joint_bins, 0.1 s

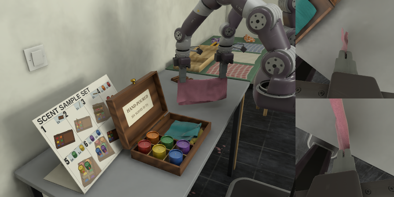R joints -29 5 28 119 0 27 -11, 317 -46 182, 2 1 -100, 65 -76 0, 2. L joints -14 29 15 93 0 42 54, 475 90 184, 2 0 -100, 64 -77 1, 2. Torso joints 733. Base. Camera 21 1119 650, 49 -75 -45, -85 -52 -6

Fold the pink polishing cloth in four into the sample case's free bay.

125 128 128 128 128 127 132 6 129 126 129 131 128 126 126 6 128 128 128 128
